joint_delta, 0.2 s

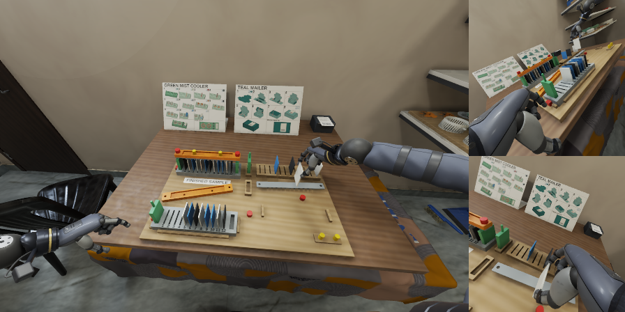R joints 102 77 -117 109 62 -38 68, 546 -354 963, 9 32 -94, 97 -26 0, 34, tips 15 12 124, 15 78 125, 6 44 63, -10 41 57, -22 41 51. L joints 4 78 -29 101 138 -38 -66, 436 315 882, 2 -43 -90, -69 65 -32, 47, tips 15 -4 124, 15 -88 126, 6 -43 74, -10 -40 66, -22 -39 59. Torso joints 718. Base. Head -10 41. Camera 133 -15 1437, 74 -13 -66, -18 -98 0

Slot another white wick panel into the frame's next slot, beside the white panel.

R536451476563431444631485t501512499i501489499m500501499r500500500l501499500 L501504501502502499502501t500500500i500499500m500500499r500500500l500500500 T497 B500500500
